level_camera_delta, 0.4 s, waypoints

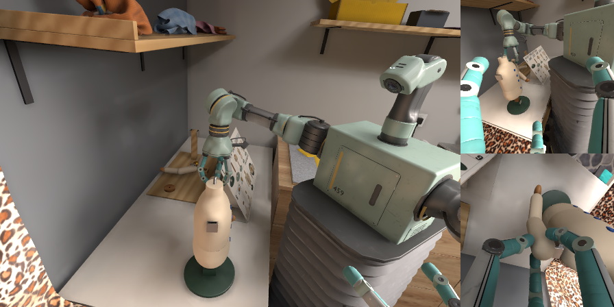R -13 430 633, 0 99 -13, -22 -12 -97, 28, tips 0 -14 145, 23 9 149, -25 10 148. L 248 325 209, -21 7 98, 90 -37 22, 142, tips 0 82 147, 71 -41 147, -71 -41 147. Base. Camera 731, 4 47 88, 100 -8 0

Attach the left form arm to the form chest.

R500495500500500500487t500501500i497499499m503499499 L500500500 B500500500
